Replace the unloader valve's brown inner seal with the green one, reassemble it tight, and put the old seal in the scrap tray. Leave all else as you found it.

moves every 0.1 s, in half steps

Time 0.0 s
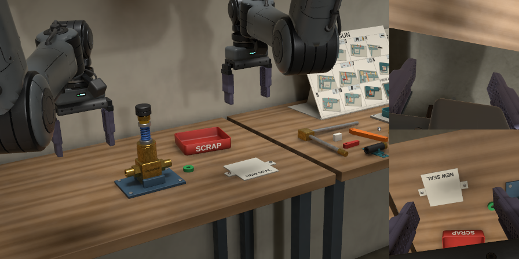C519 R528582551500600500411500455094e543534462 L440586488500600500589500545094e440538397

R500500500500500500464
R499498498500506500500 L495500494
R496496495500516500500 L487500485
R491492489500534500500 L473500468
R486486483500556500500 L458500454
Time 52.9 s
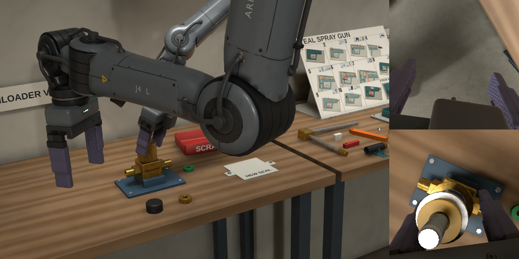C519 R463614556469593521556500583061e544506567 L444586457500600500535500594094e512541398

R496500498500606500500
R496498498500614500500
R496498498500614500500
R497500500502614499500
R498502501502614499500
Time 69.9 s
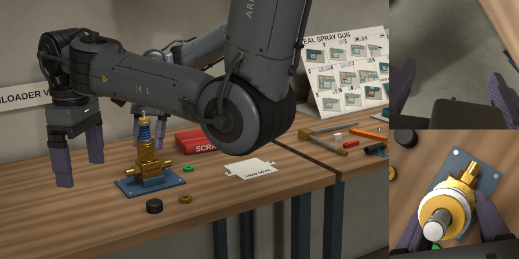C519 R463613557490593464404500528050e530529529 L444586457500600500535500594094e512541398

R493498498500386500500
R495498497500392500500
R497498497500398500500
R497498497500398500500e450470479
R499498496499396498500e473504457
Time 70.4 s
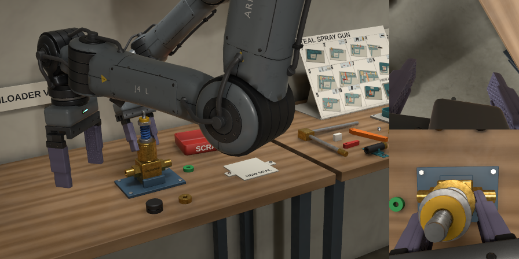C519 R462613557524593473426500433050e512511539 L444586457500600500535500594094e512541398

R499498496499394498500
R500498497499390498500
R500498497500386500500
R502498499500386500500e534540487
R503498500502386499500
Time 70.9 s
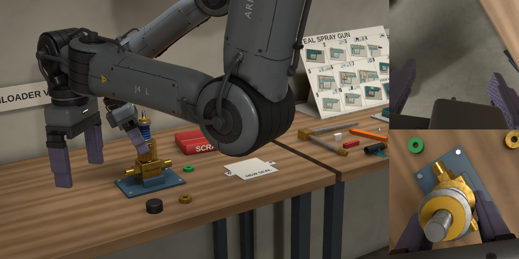C519 R461613556536593508521500402050e513516532 L444585457500600500535500594094e512541398

R503498500502386499500
R503498503502386499500
R503496503502388499500
R502496506500388500500
R502496506501386502500
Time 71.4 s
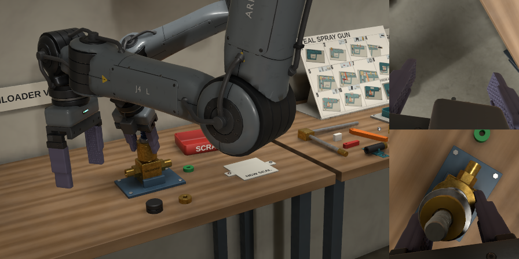C519 R462613555510593536596500472050e530523542 L444586457500600500535500594094e512541398

R501496507501386502500
R501498507500386500500
R501498507500386500500
R501498507500388500500
R501498507500400500500
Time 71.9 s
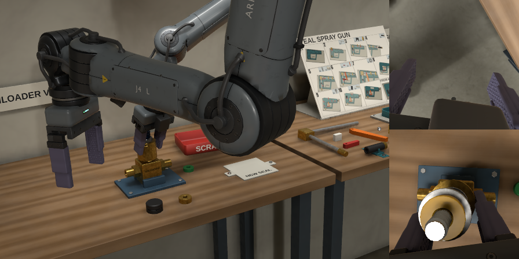C519 R463613555473593526569500572050e544509565 L444586457500600500535500594094e512541398

R500498506500422500500
R498498504500450500511
R498498504500478500500
R497498503500494500500
hold
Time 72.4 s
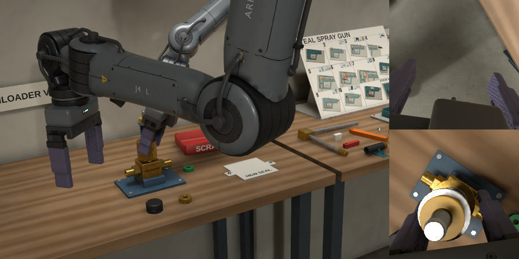C519 R464613556465593513534500594061e546504570 L444586457500600500535500594094e512541398

hold
hold
R498500501
hold
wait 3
Re494492502
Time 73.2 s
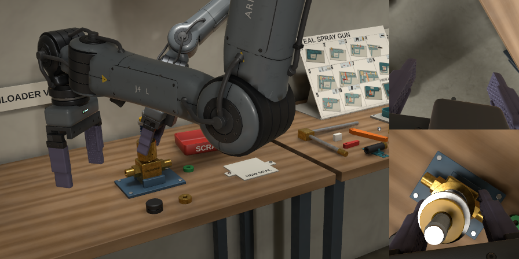C519 R463613556465593513535500594061e546504570 L444586457500600500535500594094e512541398

Re485486505
R498498501500504500500
R500500500500524500500
R500502497500550500500
R499502496500580500500
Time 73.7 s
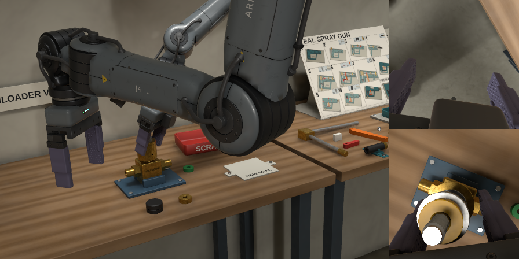C519 R463613556470593522558500581061e544504568 L444586457500600500535500594094e512541398

R497500497500602500500
R495498497500612500500
R494498500502614499500
R496500501502614499500
R497500500502614499500
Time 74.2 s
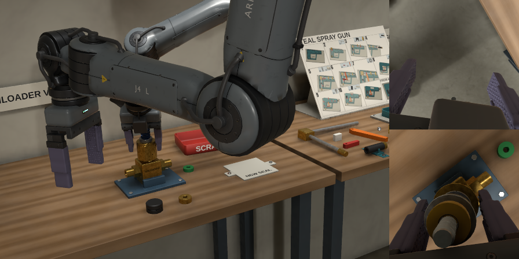C519 R462613556503593537599501489061e532518550 L444586457500600500535500594094e512541398

R500500500500614500500
R500500500500614500500
R500500503499614498500
R497500500499614498500
R500502500502614499500e450458485
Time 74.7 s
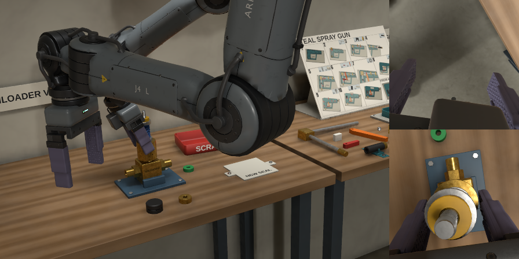C519 R461612556534593513536500407061e511513534 L444585457500600500535500594094e512541398

R503502500502612499500e485484497
R505502503500612500500
R504502507500612500500
R501500507500612500500
R503502503500610500500
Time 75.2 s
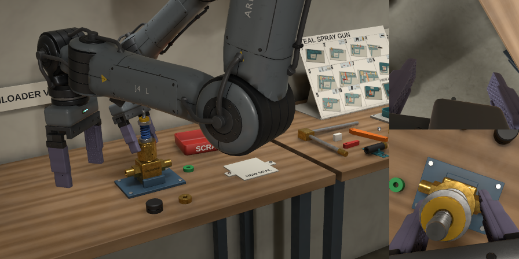C519 R462613557529593475435500424061e509508538 L444585457500600500535500594094e512541398

R503502503501600502500e527496543
R503500503500590500500
R501498504500584500500
R503500503500580500500
R504500499500578500500e564554503
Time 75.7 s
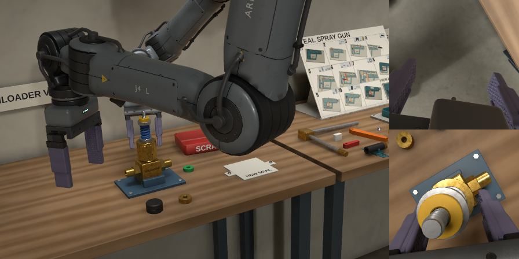C519 R462613558501593463400500496061e517509547 L444586457500600500535500594094e512541398

R505500496498580501500
R506502495497586500500
R505502496500592500500
R502500496500602500500
R500500494498610501500e588578384
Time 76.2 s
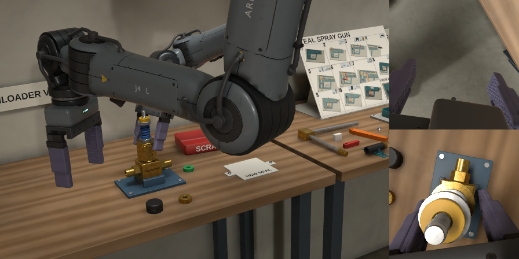C519 R463613557472593475433500574061e543532536 L444586457500600500535500594094e512541398

R500500497500614500500e568568349
R505502496500616500500
R505502496500606500500
R502500499502594499500
R495498497503584500500e515504444
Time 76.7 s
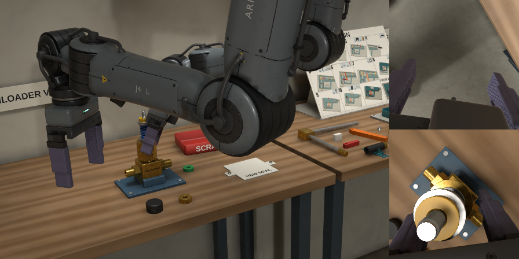C519 R464613557464593509525501597061e558542507 L444586457500600500535500594094e512541398

R495500494503572500500e490498445
R498502494502554499460e479496457
R499500498502528499460
R499500498502508499460e488498489
R499500498500502500460
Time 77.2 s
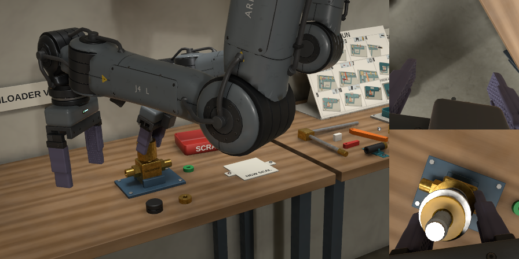C519 R463613556469593520555500584049e555542497 L444585457500600500535500594094e512541398

R498500501500500500490
R498500501500500500490
R498500501500500500490
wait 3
R498500501500476500500e490498488
R500500503500448500500e479496481
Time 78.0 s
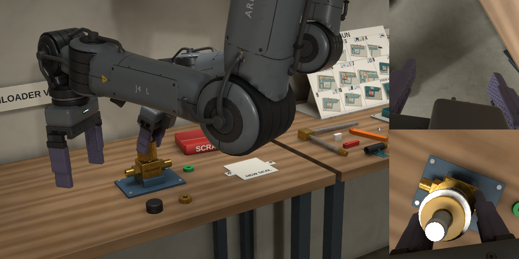C519 R463613556467593518549500587049e554542495 L444586457500600500535500594094e512541398

R498500504500418500500
R498500504500396500500
R498502504500388500500
R498502504500386500500
R497502503502384499500
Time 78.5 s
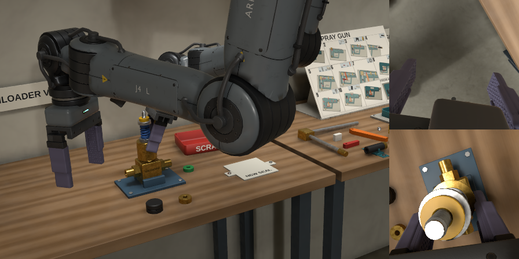C519 R463613557465592484459500591049e543539505 L444586457500600500535500594094e512541398

R497500503502384499500
R496500501500384500500e447452622
R494500500500384500500
R493500498501384502500
R495500497501386502500
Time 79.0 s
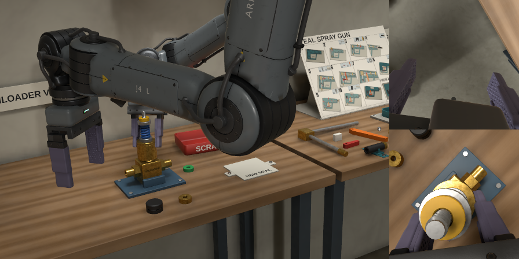C519 R463613557497593462400500506049e527525535 L444586457500600500535500594094e512541398

R496500498500390500500
R497500497500396500500
R499500498500398500500e450468479
R500500497500394500500e472502458
R500500497500388500500e487516458
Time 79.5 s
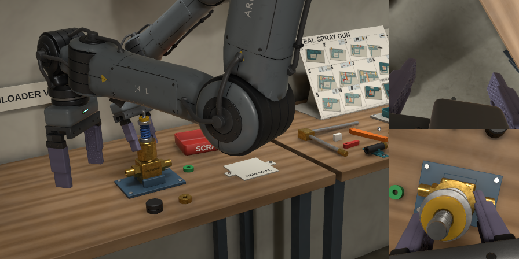C519 R462613557530593478441500419049e511511537 L444586457500600500535500594094e512541398

R500500497500386500500
R500500497500386500500
R502500499500386500500
R502500499502384499500
R503500500502386499500
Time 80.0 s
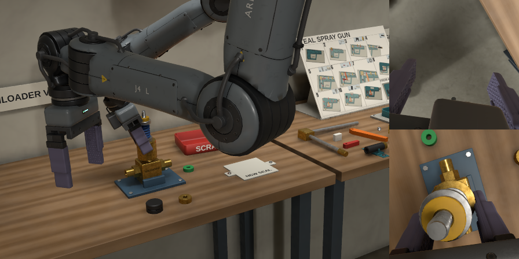C519 R461613556533593516544500410049e516519532 L444586457500600500535500594094e512541398

R503498503501386502500
R503498503501386502500
R501498504501386502500
R501498504501386502500
R501498504501386502500
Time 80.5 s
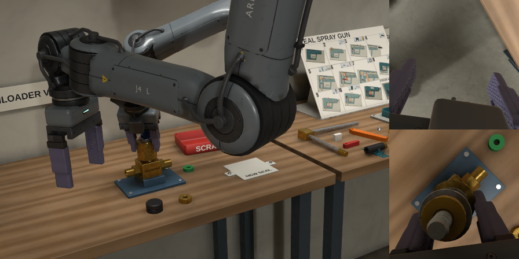C519 R462613555501593537600500497049e534521547 L444586457500600500535500594094e512541398

R502500506500386500500
R502500506500388500500e551444583
R501500504500386500500
R501500504500400500500
R501500504498424501500
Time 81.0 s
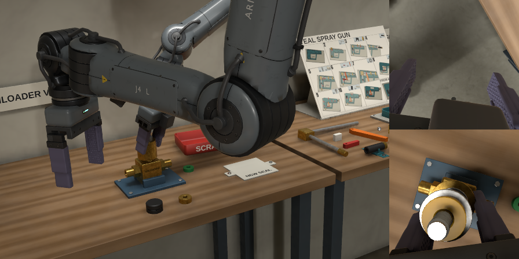C519 R463612555469593520553500585049e546507567 L444586457500600500535500594094e512541398

R500496503500454500500
R498490501500480500500
R497486503
hold
R497492503
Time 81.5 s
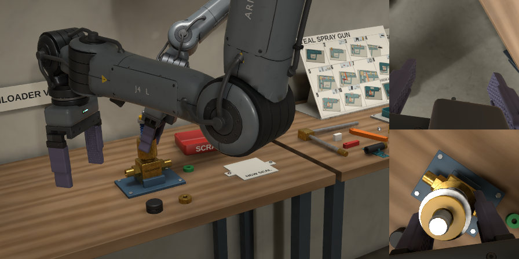C519 R464612556465593512534500594049e547504570 L444585457500600500535500594094e512541398

hold
hold
hold
R497494503
R498488501
R498480501
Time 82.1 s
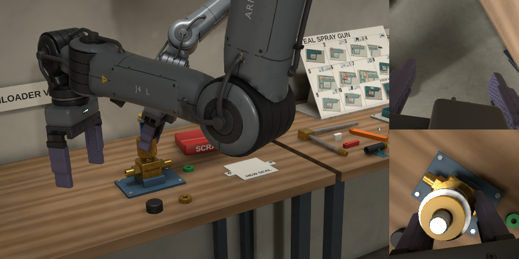C519 R464610556465593513534500594049e548503570 L444586457500600500535500594094e512541398

R498464501
R498446501
R498436501
R498432501
R500432500
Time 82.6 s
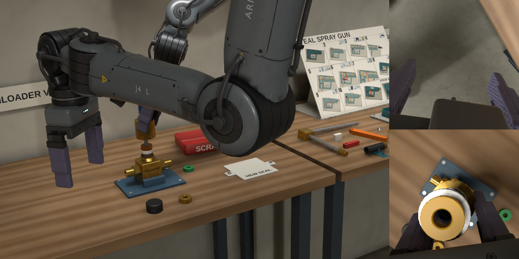C519 R464597556465593513534500594049e550497575 L444586457500600500535500594094e512541398

R498432501
R497432500
R497434500
R497444497
R495458491
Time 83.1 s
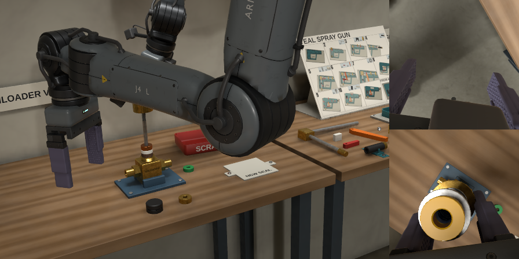C519 R463580555465593513534500594049e552491578 L444586457500600500535500594094e512541398

R488476476500502500500
R482490460
R474496443501502502500
R468498432501504502500
R466508427
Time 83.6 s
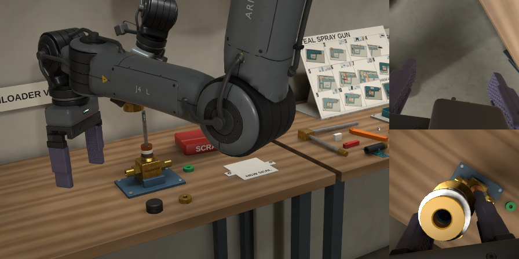C519 R458577543465593514536500593049e543495574 L444586457500600500535500594094e512541398

R468520430500504500500
R473538438
R478554450500504500500
R486568462
R488574471500502503500
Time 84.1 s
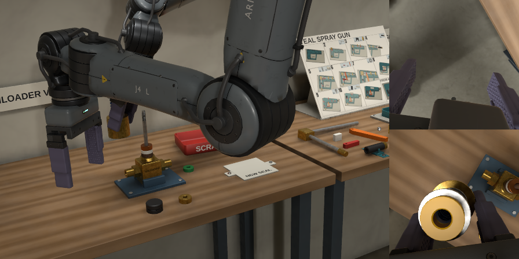C519 R451589528466593515539500592049e532504564 L444586457500600500535500594094e512541398

R490578477500502503500
R490576477500504500500
R490576477
R489576478500502503500
R491578481500502503500
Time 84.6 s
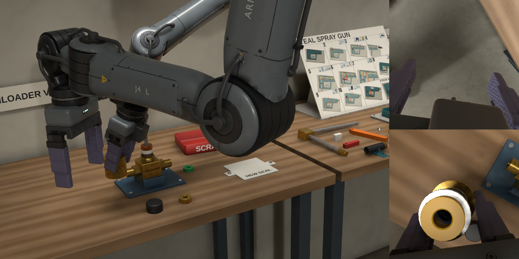C519 R448611521466593516542500591049e527513553 L444586457500600500535500594094e512541398

R494576484500502500500
R496566490
R499556496
R501542502
R500526503
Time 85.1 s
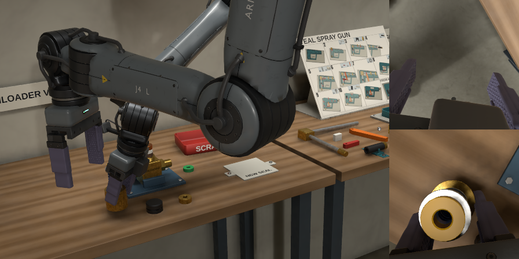C519 R447629518467593516543500590049e524519542 L444586457500600500535500594094e512541398

R498514501501502502500
R500510500500504500519
R500506500500500500500
hold
hold
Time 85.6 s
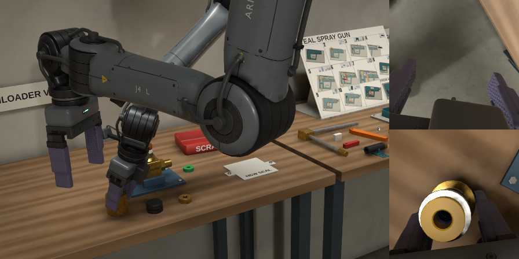C519 R447632519466593516543500590059e523520540 L444586457500600500535500594094e512541398

hold
hold
hold
hold
R512496495
R526492488
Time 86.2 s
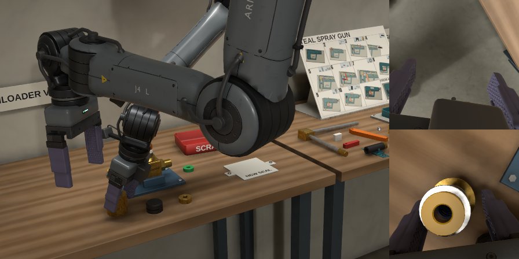C519 R449631518466593516543500590068e524520541 L444586457500600500535500594094e512541398

R547486481
R560480477500500500478
R561474495500504503500
R554470522501508504500
R543466553505512506500
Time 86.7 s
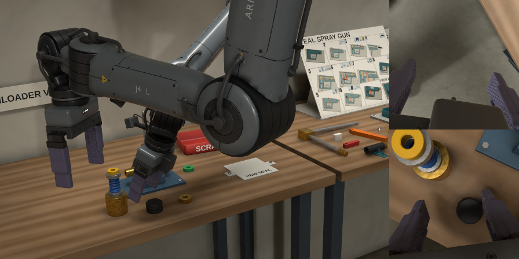C519 R463624518465592519547500588064e534518552 L444586457500600500535500594094e512541398

R535464571505516509500
R532462580504518507500
R534462582505518506500
R528462581507516508500
R521466580505516509500
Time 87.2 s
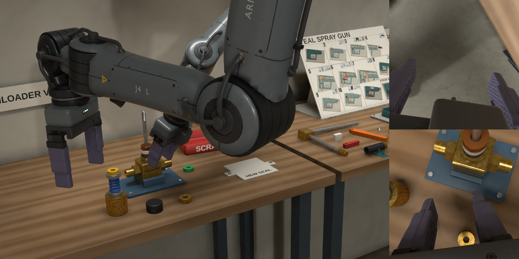C519 R472614540462588529560500580046e547510566 L444586457500600500535500594094e512541398

R496478578504512505500
R468492570503506503500e491484508
R452500557501504502500e475492498
R454506545
R464506529
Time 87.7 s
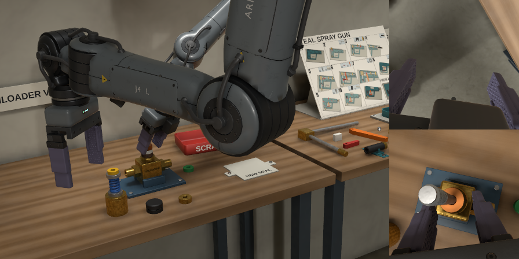C519 R463613556462587532565500576046e545506568 L444586457500600500535500594094e512541398

R479506518500502500460
R489502509500500500460
R494500502500498500460
hold
R500500500
